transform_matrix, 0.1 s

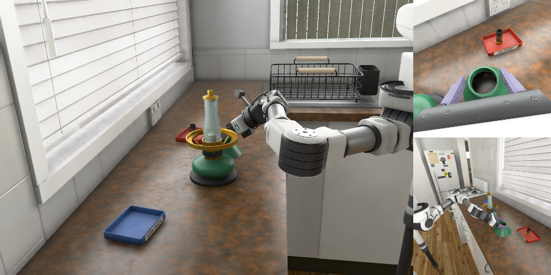R 738 -181 59, 77 -29 -58, -35 -94 1, 77. Base. Camera 573 1006 513, 16 -92 -36, -99 -16 -4
matrix: 0.542 -0.346 0.766 0.738 -0.195 -0.938 -0.286 -0.181 0.818 0.005 -0.576 0.059; gripper: 0.077
base: 0.000 0.000 0.000

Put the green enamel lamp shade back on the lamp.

matrix: 0.543 -0.346 0.765 0.738 -0.196 -0.938 -0.286 -0.181 0.817 0.005 -0.577 0.058; gripper: 0.074
